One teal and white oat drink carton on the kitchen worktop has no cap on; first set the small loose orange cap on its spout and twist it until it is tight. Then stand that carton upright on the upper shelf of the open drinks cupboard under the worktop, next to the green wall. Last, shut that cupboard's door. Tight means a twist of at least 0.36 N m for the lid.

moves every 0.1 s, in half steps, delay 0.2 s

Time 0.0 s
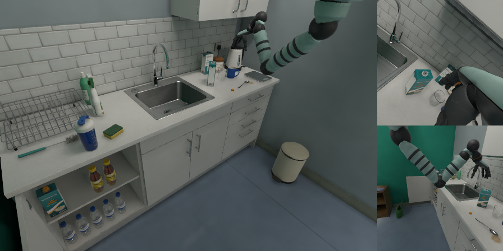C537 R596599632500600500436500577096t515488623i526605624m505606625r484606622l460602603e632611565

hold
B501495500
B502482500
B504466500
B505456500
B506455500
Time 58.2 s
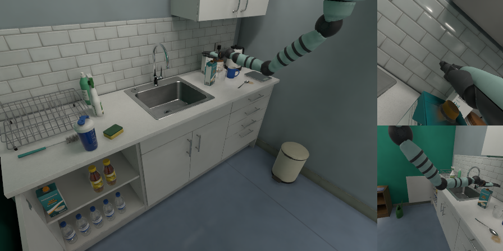C537 R547642667471588537445453569029t555604574i530643597m505653602r480644598l456622585e635614570

R500500500500500500500
hold
R500506500500498500500
R497542497500488500500
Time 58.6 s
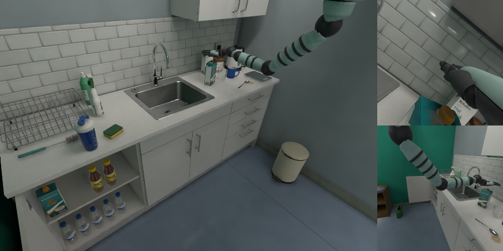C537 R547640666469588535442453567029t555604574i530643597m505653602r480644598l456622585e636614571

R497574497500480500500
R499556496500478500500
R497520497498478501500
R499510498498486501500
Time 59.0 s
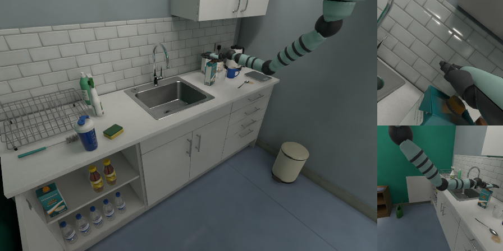C537 R546648666467588533437453562029t555604574i530643597m505653602r480644598l456622585e637614572

R502516499
R502520496
R503520497
R506524495
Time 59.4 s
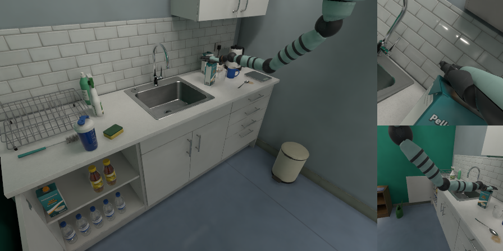C537 R546653665463588529431453555029t555604574i530643597m505653602r480644598l456622585e639612576

R511532491
R514540489499500498500
R515548487
R517554486
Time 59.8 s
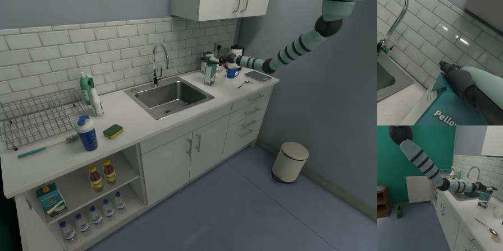C537 R546654665463588530431452554029t555604574i530643597m505653602r480644598l456622585e639613575

R519558485
R520562483497508500500
R521566485497516500500
R521568485496522501500
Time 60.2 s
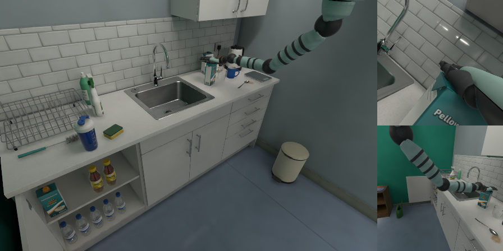C537 R546654665463588531431452554029t555604574i530643597m505653602r480644598l456622585e639613575

R524572485496526501500
R524572485497524500500
R524574485497520500500
R524574485497512500500
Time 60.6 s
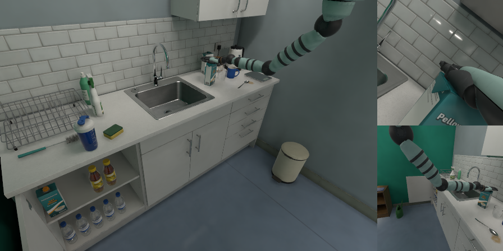C537 R546654666466588535438452562029t555604574i530643597m505653602r480644598l456622585e637615570

R524574482
hold
R523574484
R523574484497506500500
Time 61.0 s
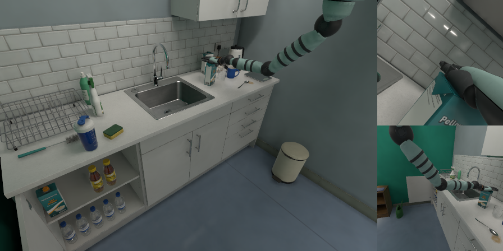C537 R547654666470588538444452568029t555604574i530643597m505653602r480644598l456622585e636615569

R524574485497512500500
R525574487497520500500
R527576488497530500500
R528576490497536500500
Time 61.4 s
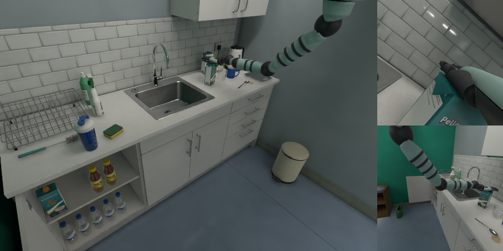C537 R547654666471588539447452569029t555604574i530643597m505653602r480644598l456622585e635615568

R528576490497532500500
R529574489496526498500
R528574487497516497500
hold
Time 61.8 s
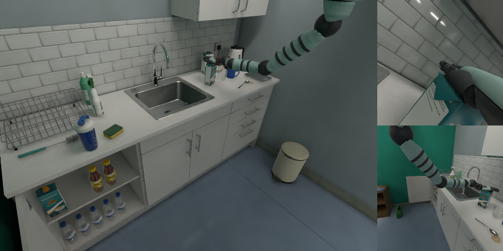C537 R548654667479587544462451579029t555604574i530643597m505653602r480644598l456622585e629612566

hold
R524564488
R519554492
R513538497
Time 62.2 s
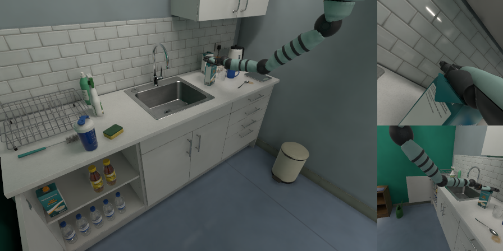C537 R548654667481588545466452581029t555604574i530643597m505653602r480644598l456622585e627611566

R508524501
R505508503
R502494506
R501482504500490503500
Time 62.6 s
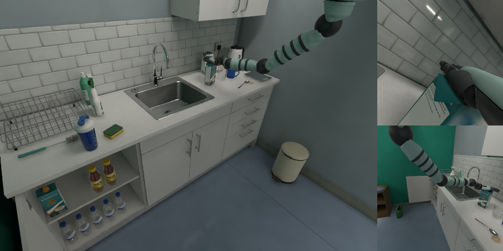C537 R548654667482588544466453582029t555604574i530643597m505653602r480644598l456622585e625610567

R496468501500478503500
R499458496500468500500
R495448494501464502500
R499458496501472502500
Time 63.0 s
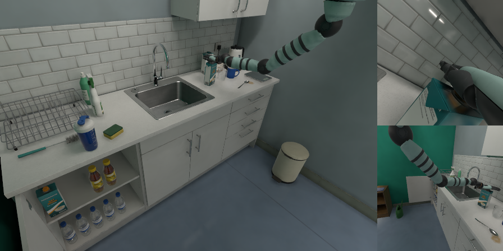C537 R548650668479588542460453579029t555604574i530643597m505653602r480644598l456622585e628611567

R499472496498482501500
R497484497498490501500
hold
hold
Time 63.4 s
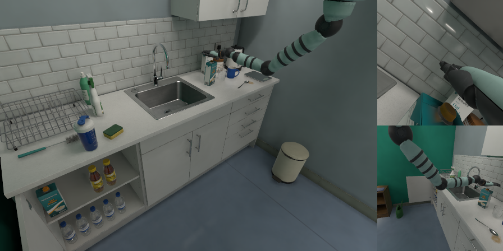C537 R547641667471588537445453569029t555604574i530643597m505653602r480644598l456622585e635614570

hold
hold
hold
R497544500500486500500
R496578498500472500500
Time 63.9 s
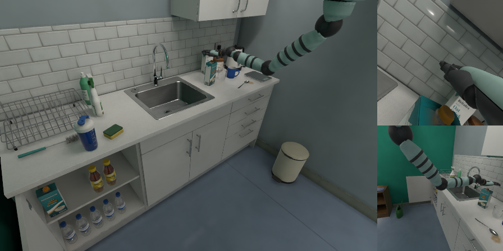C537 R546640666470588536444453568029t555604574i530643597m505653602r480644598l456622585e635614570

R499560496500468500500
R498520494500472500500
R499512496498484501500
R500518497498494501500
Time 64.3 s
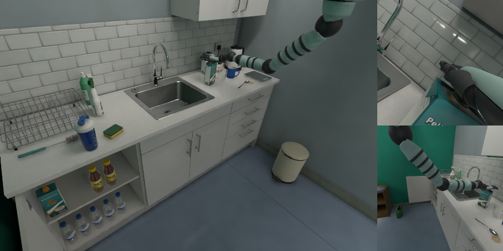C537 R545651666464588531432453556029t555604574i530643597m505653602r480644598l456622585e638613574

R500520497
R503520497
R508524494
R511532491
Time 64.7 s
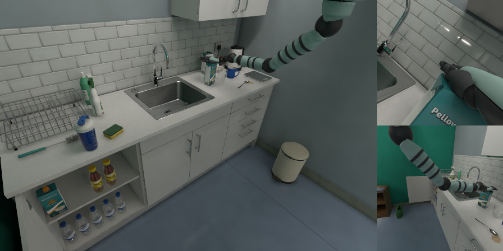C537 R545653665462588528430453553029t555604574i530643597m505653602r480644598l456622585e639611577

R514540489
R515548487
R517554486
R519558485
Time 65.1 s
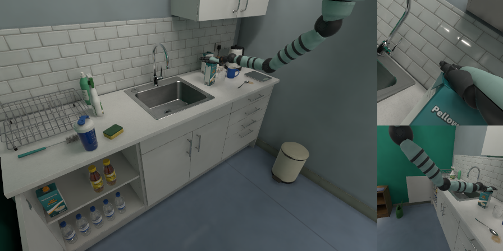C537 R545654665462588529430452552029t555604574i530643597m505653602r480644598l456622585e639612576

R520562483497508500500
R521566485497516500500
R523568484496522501500
R524572485496526501500
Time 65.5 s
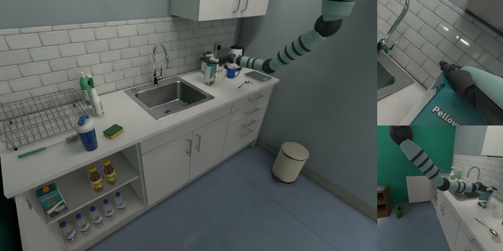C537 R546654666464588531432452555029t555604574i530643597m505653602r480644598l456622585e639613575

R524572485497524500500
R524574485497520500500
hold
R524574482497506500500
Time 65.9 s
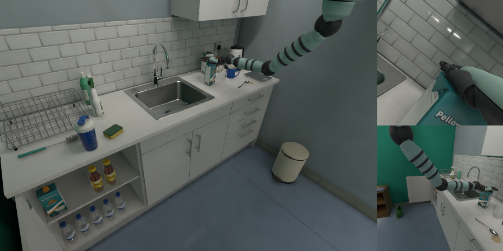C537 R546654666469588536441452565029t555604574i530643597m505653602r480644598l456622585e637615570

hold
hold
R524574485497512500500
R525576487497522500500
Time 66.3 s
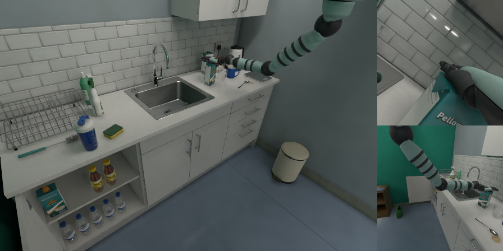C537 R546654666470588537443452567029t555604574i530643597m505653602r480644598l456622585e636615569

R527576488497530500500
R529578489497536500500
R529578489497532500500
R528576487496524498500
